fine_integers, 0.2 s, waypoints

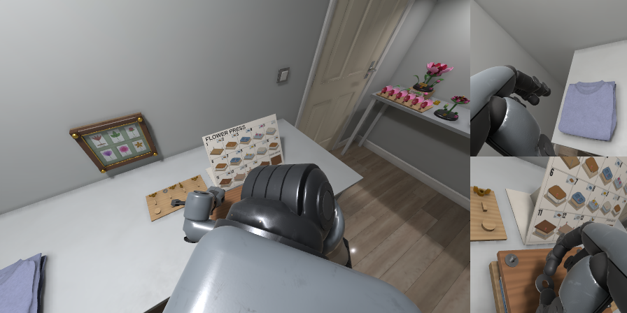R 287 -393 130, 0 -1 -100, 5 -100 1, 7, tips 17 29 108, 25 61 109, 6 44 65, -13 42 58. L 497 161 578, 0 0 -100, -100 0 0, 96, tips 17 13 122, 29 -106 123, 6 -107 125, -18 -107 121. Base. Head -70 45. Camera 78 -77 771, 25 -67 -70, -94 -35 0
28690,-39291,13015,31301,840,-71,704,1696,2880,10754,2518,6063,10924,560,4405,6516,-1345,4201,5799,49669,16103,57765,22212,-22212,-16,9600,1686,1266,12195,2906,-10599,12348,560,-10691,12459,-1799,-10701,12100,0,0,0,-12165,7776

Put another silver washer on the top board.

26227,-37219,12307,31150,3157,-60,0,1810,3215,10614,2522,5678,10748,560,4407,6507,-1322,4124,5838,49708,16169,57751,22212,-22209,2,9600,1685,1263,12196,2906,-10598,12349,560,-10690,12459,-1799,-10702,12099,0,0,-1,-12146,7774
